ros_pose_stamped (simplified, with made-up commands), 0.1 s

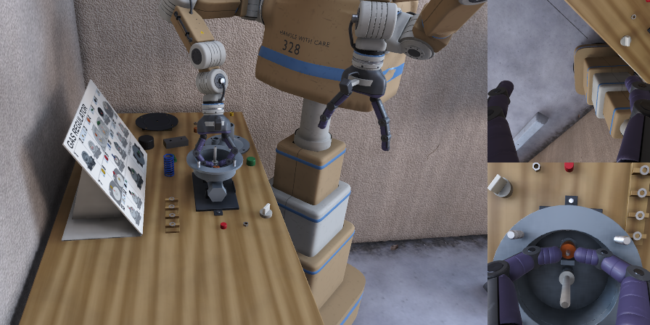R 427 -66 99, 23 29 -93, 75 -66 -3, 12, tips 0 -15 130, 0 13 131. L 398 295 320, 0 0 -100, 0 -100 0, 126, tips 0 75 146, 0 -74 147. Base. Camera 1215 617 714, -70 -52 -49, -62 78 5
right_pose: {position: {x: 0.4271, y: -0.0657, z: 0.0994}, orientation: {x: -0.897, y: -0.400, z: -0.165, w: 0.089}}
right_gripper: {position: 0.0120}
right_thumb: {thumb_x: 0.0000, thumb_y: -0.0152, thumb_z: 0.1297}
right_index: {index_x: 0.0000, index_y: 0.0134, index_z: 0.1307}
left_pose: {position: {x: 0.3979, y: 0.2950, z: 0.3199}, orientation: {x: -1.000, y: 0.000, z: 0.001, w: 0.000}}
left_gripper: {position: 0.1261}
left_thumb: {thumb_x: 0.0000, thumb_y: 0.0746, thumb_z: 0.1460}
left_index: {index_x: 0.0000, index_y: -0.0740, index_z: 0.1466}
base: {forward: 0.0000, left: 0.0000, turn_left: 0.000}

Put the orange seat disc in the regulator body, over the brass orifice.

right_pose: {position: {x: 0.4271, y: -0.0658, z: 0.0992}, orientation: {x: -0.897, y: -0.400, z: -0.165, w: 0.088}}
right_gripper: {position: 0.0000}
right_thumb: {thumb_x: 0.0000, thumb_y: -0.0122, thumb_z: 0.1287}
right_index: {index_x: 0.0000, index_y: 0.0084, index_z: 0.1277}
left_pose: {position: {x: 0.3980, y: 0.2951, z: 0.3198}, orientation: {x: -1.000, y: 0.000, z: 0.001, w: 0.000}}
base: {forward: 0.0000, left: -0.0003, turn_left: 0.000}
